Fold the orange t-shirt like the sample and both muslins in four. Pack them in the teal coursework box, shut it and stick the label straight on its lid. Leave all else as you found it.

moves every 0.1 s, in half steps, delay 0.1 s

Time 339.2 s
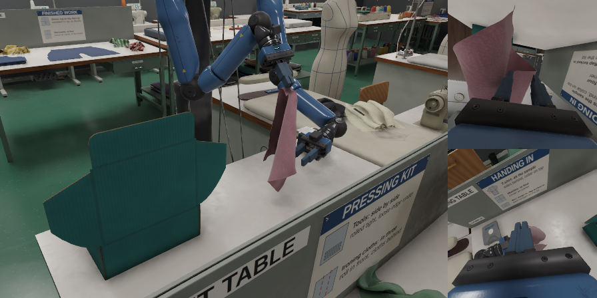C528 R553575497538566435410512459002e477594546 L566638496427524436566500425038e562591591

L502498502500504500503
L498500500
hold
hold
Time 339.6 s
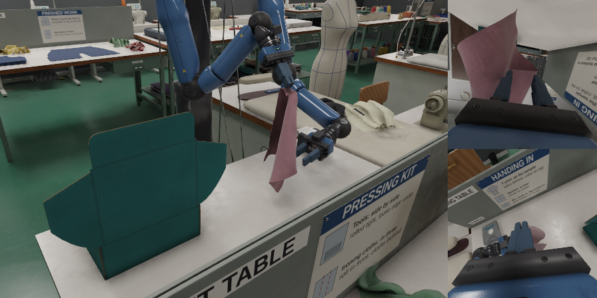C528 R554575497538566435410512459002e477594546 L567638497424524439563500422041e565590588

hold
hold
hold
hold
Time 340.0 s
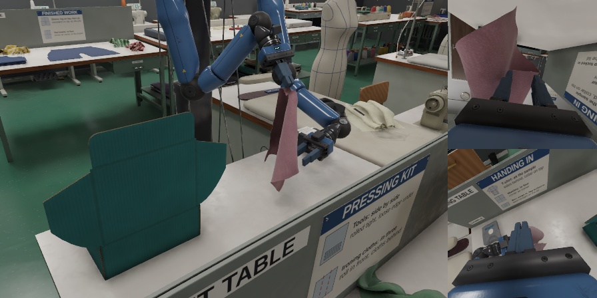C528 R553575497538566435410512459002e477594546 L567638497424524439563500422041e565590588

hold
hold
hold
hold
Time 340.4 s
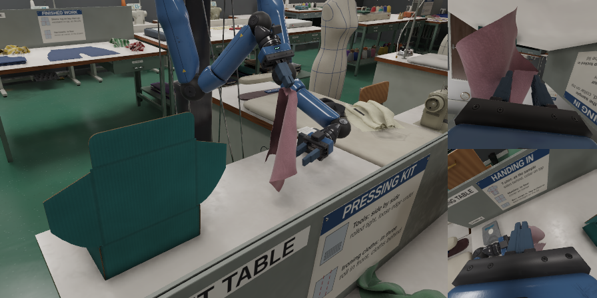C528 R553575497538566435410512459002e477594546 L567638497425524439563500422041e565590588

hold
hold
hold
hold
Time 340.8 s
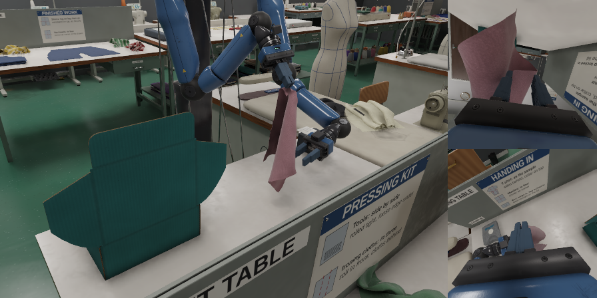C528 R554575497538566435410512459002e477594546 L567638497425524439563500422041e565590588

hold
hold
hold
hold
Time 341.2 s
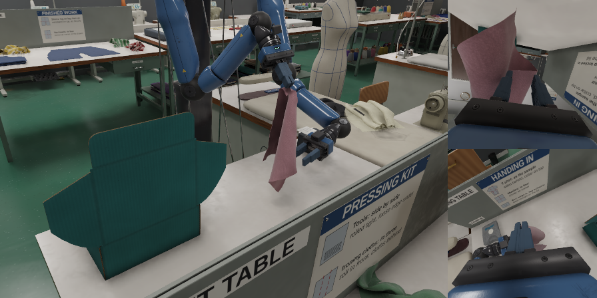C528 R553575497538566435410512459002e477594546 L567638497425524439563500422041e565590588

hold
L498500498500504500504
L495500495500508500509
L495500493500510500500
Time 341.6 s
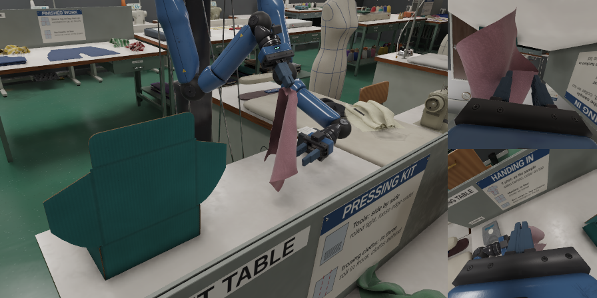C528 R553575497538566435410512459002e477594546 L566638496423524440561500421041e565590588

L493500495500510500500
L491500491
L487502490
L483502490
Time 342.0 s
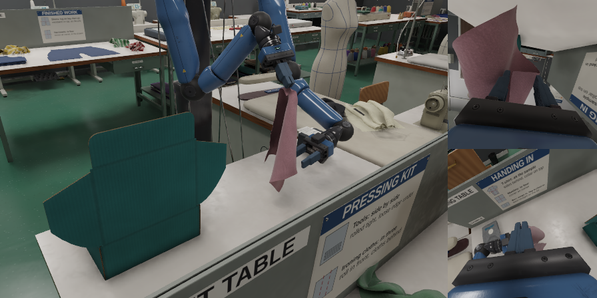C528 R554575497538566435410512459002e477594546 L565638494420524445557500418050e568588583

L483502490500502500500
L484502488
L484500488
L485502490
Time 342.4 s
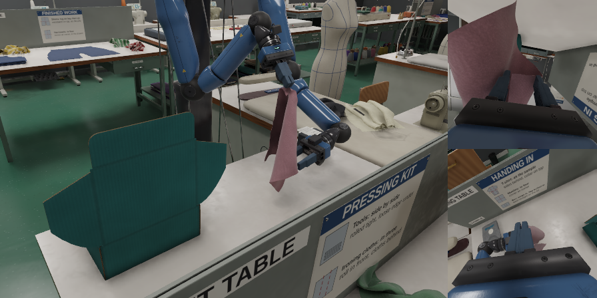C528 R553575497538566435410512459002e477594546 L561639492420524445556500417050e567587581

L485502490
L484502488
L485502490500502500500
L491500493
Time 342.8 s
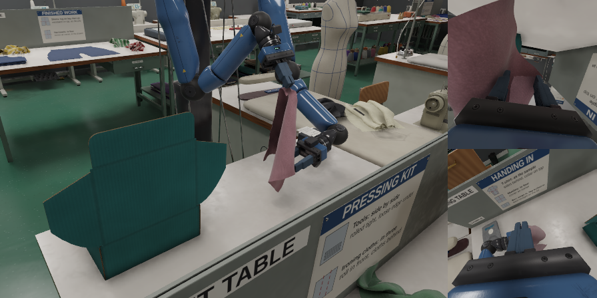C528 R553575497538566435410512459002e477594546 L558640489420524446556500417050e566587580

hold
hold
hold
hold
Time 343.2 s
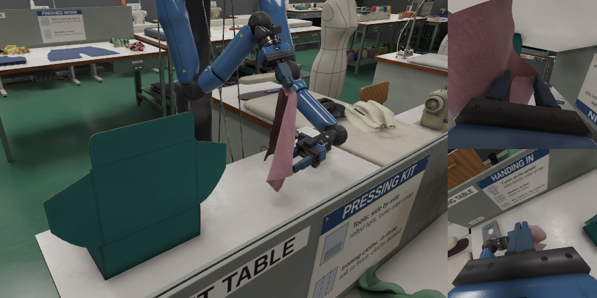C528 R553575497538566435410512459002e477594546 L557640489419524446556500417050e566586579

hold
hold
hold
hold
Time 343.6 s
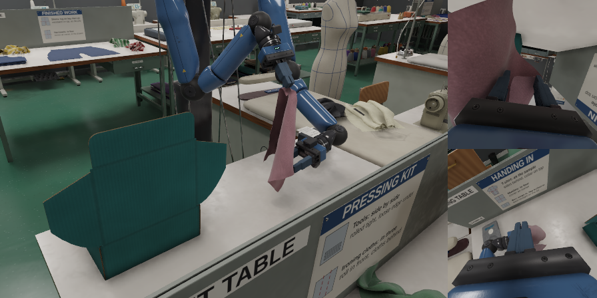C528 R553575497538566435410512459002e477594546 L557640489419524446556500417050e566586579

hold
hold
hold
hold
hold
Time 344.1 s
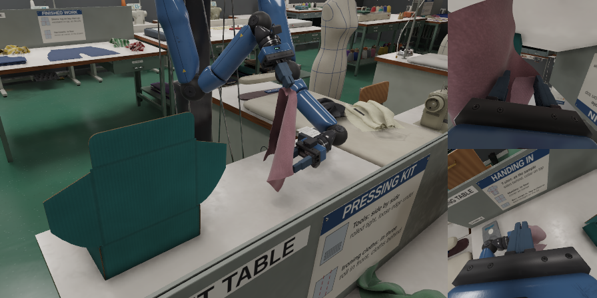C528 R553575497538566435410512459002e477594546 L557640489419524446556500417050e566586579

hold
hold
hold
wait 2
L502500500500488500497
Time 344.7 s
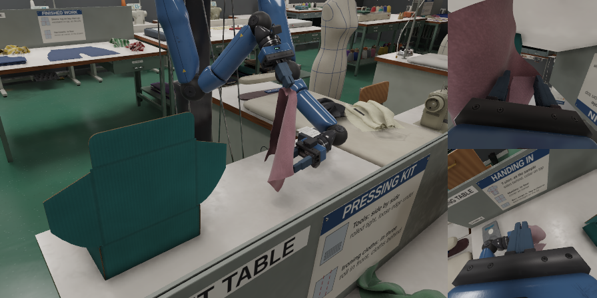C528 R553575497538566435410512459002e477594546 L557640489419524446556500417050e566586579

L504500500500478500500
L504500503500474500496
L506498501500474500504
L506498501500472500500
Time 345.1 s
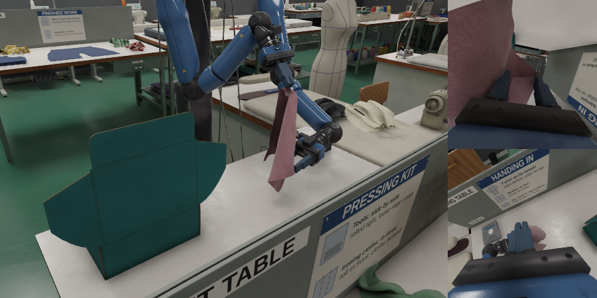C528 R554575497538566435410512459002e477594546 L558640489427524436566500425048e561590587

L508498501500472500500
L508500501500474500497
L508500501498474500495
L506500501498474500500
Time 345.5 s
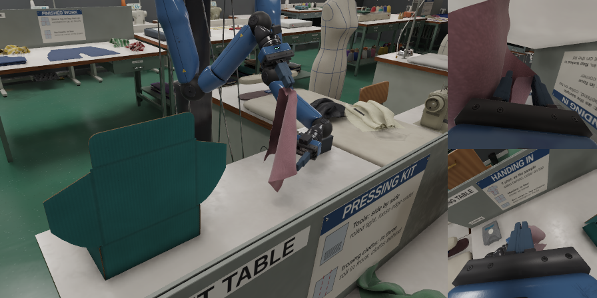C528 R553575497538566435410512459002e477594546 L559639489442525423580501440041e554594597

L504500501500474500500
L504500501500474500500
L504500501500476500495
L506500501500476500500
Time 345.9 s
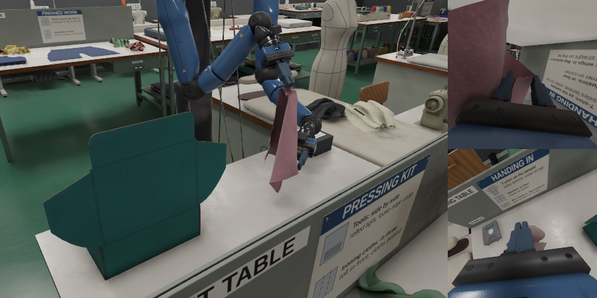C528 R553575497538566435410512459002e477594546 L561640489458524413590500457039e549596605

L506500501500474500500
L504500503500474500500
L504498503500476500500
L502498502500486500500
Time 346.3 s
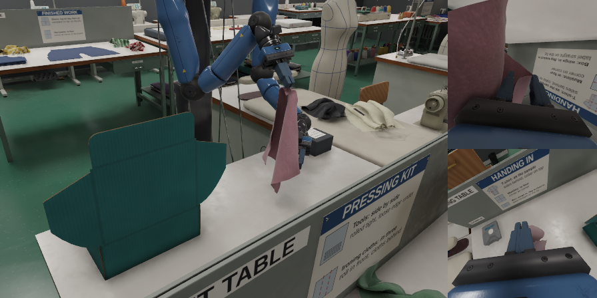C528 R553575497538566435410512459002e477594546 L562640490475524406597500475034e545596612

L500500502500496500497
hold
hold
hold
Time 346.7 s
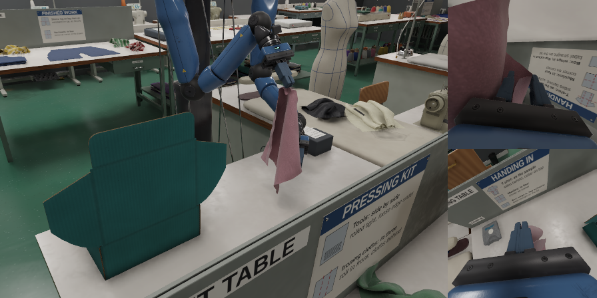C528 R553575497538566435410512459002e477594546 L562640490481524405598500481034e544596614

hold
hold
hold
hold
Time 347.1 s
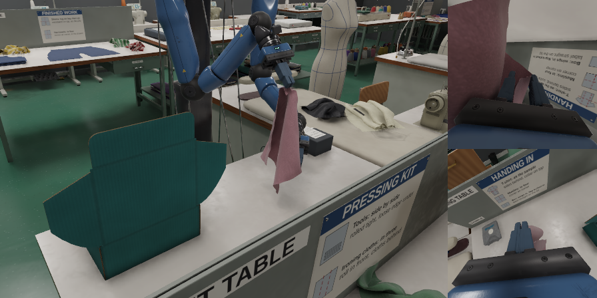C528 R553575497538566435410512459002e477594546 L562640490481524405598500481031e544596614

hold
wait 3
L500500500500500500490
L500500498
hold
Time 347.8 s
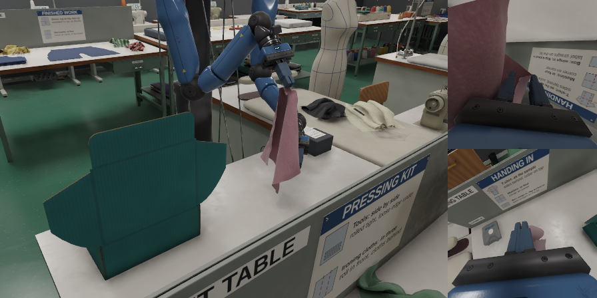C528 R553575497538566435410512459002e477594546 L562640490481524405598500480031e544596614

hold
L500498500500500500490
hold
L500500500
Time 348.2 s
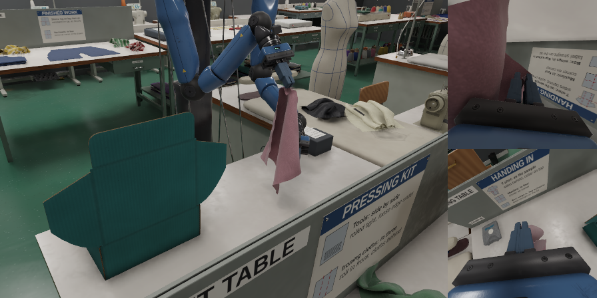C528 R553575497538566435410512459002e477594546 L562639490481524405598501481011e544596614

hold
hold
hold
hold
hold
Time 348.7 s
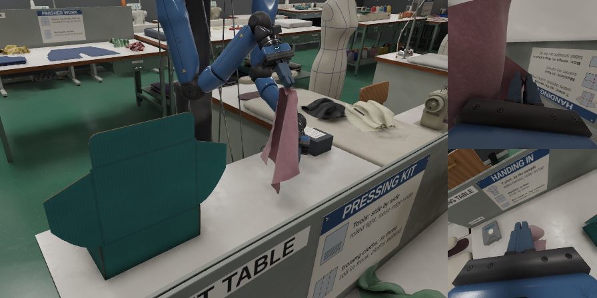C528 R553575497538566435410512459002e477594546 L562640490481524405598500481011e544596614

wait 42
L500500500500500500494
L500500498500500500494
L500498498500500500494
hold
hold
hold
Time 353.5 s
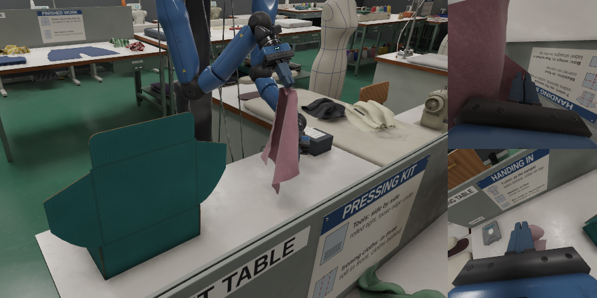C528 R553575497538566435410512459002e477594546 L562639489481524405598501481006e544596613

hold
hold
hold
hold
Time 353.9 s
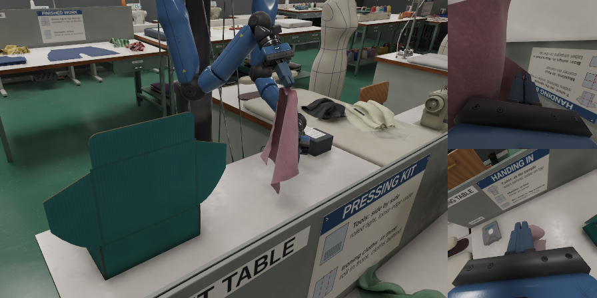C528 R553575497538566435410512459002e477594546 L562639489481524405598501481006e544596613

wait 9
R498498498 L508496501501502494500
R496500497502502500500 L518494502503506490500
R493500495 L524492501505508489500
R491500493502502502500 L527490503506510487500
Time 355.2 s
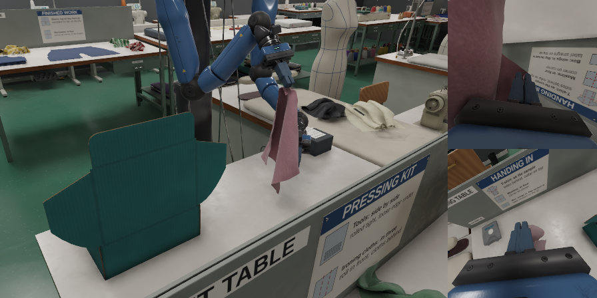C528 R553575497538566435409512459002e477594546 L564639489480526406598497478006e544596613

R491500493 L529488502506512485500
R491500493502502500500 L531486502508512485500
R489502493502502500500 L531486502508512483500
R489504491502502502500 L532484502508512483500
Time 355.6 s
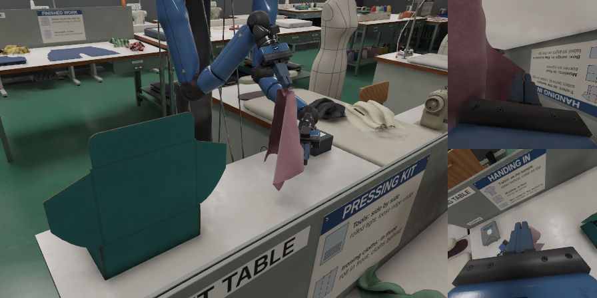C528 R551575495537567436409512461002e476594545 L571636490475533409595488470006e546596610

R489504491502502502500 L532480502510514481500
R489502491502504500500 L532478502509514479500
R487504492502504500500 L533476504509514479500
R487506490 L533474504509516479500
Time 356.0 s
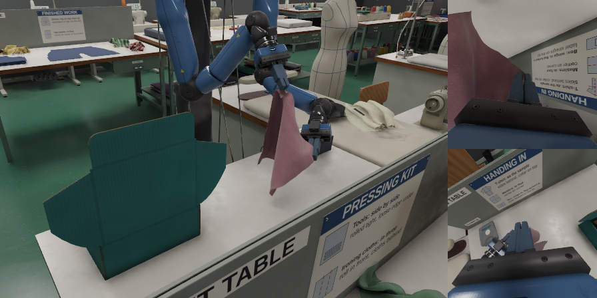C528 R549576494535569436408512463002e476594545 L578632491472543414588477459006e549596606

R487508490502502502500 L532472502511516478500
R487508490504504501500 L531470502511516478500
R487510490 L531468502511516476500
R487512490502502500500 L529468502511518476500
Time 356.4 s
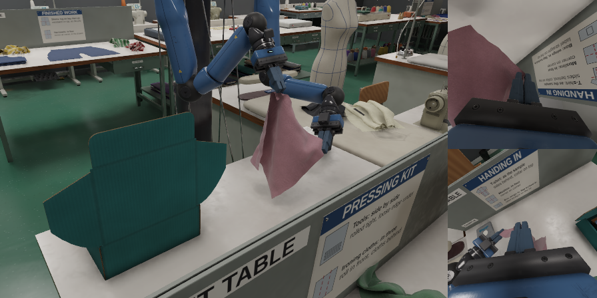C528 R546578491533570437407512465002e474594545 L585626491470555422578467447006e554595601

R485514490502502500500 L525468503511518476500
R485514490504504501500 L523466503511518476500
R485514490 L520466501511518476500
R487516492502502502500 L520466501511516478500
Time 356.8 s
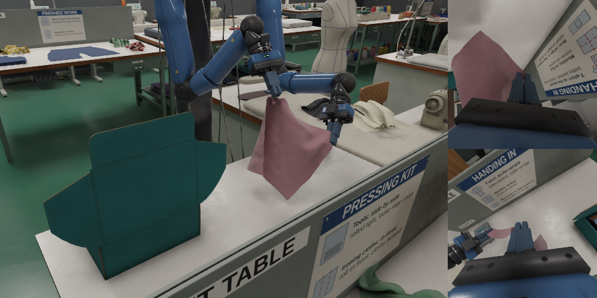C528 R543581489532572438406513467002e471595545 L591619492471566431563459434006e559593595

R487518492502502500500 L516468502509516479500
R487518490502504500500 L512468500509516479500
R487518490502504500500 L508470501509516479500
R487520492504502501500 L508468499509516479500
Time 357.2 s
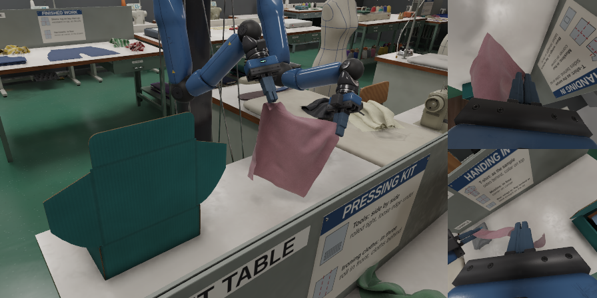C528 R540584487530573438406513469002e467595546 L595612492475576440547455424006e563591589

R489520491504502501500 L506472499510514481500
R491518491 L504474500510512483500
R489518493500502500500 L502474500508512483500
R489520495502502500500 L500476500506512483500
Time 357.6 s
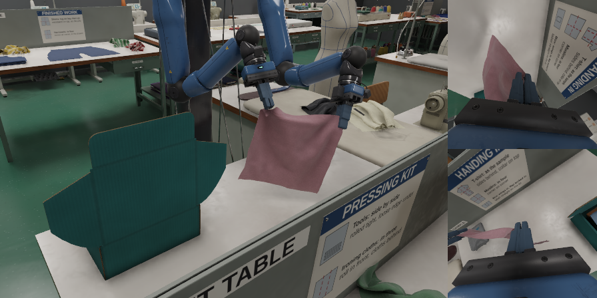C528 R537589484529574440405513471002e465596546 L596606492481583448532455417006e565588583

R491518495502502500500 L498478500506512485500
R491516493 L498480498506510487500
R491514493502502502500 L498484498507508489500
R493512495 L498486498505508489500
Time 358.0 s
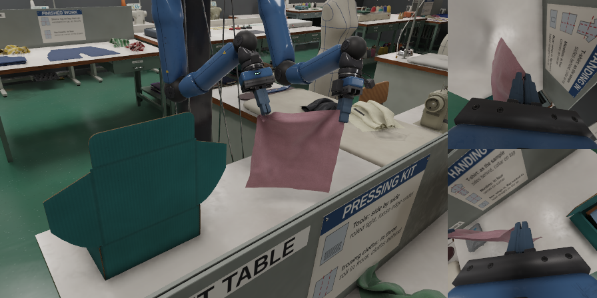C528 R535593483528575440405513473002e461596548 L596601492487588454520456412006e566587579

R498506498 L498490500
L498496500502502498500
R500500502
hold
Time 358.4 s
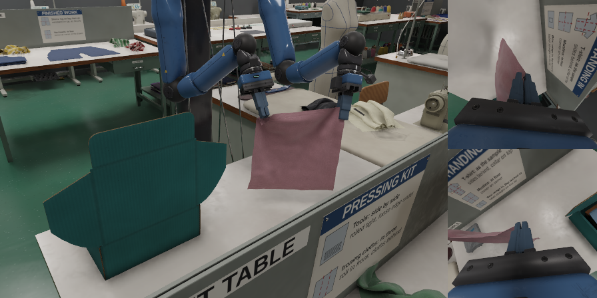C528 R535595482527576440405513473002e461596548 L595599492489589456514458410006e566586577

hold
hold
hold
hold
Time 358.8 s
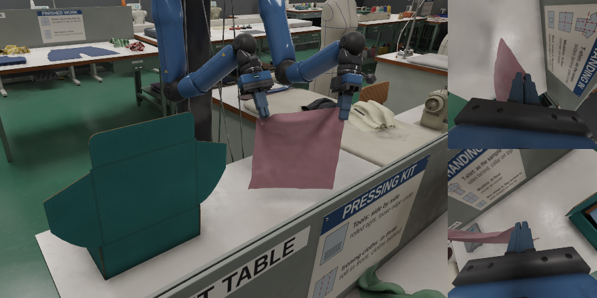C528 R535595483527576440404513473002e461596548 L595599492489589456514458410006e566586577

hold
hold
hold
hold
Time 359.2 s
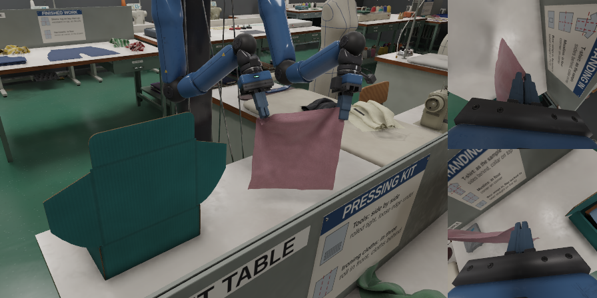C528 R535595483527576440404513473002e461596548 L595599492489589456514458410006e566586577

hold
hold
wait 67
R499526494502500500500 L497522488
R499552488 L494546481502500500500
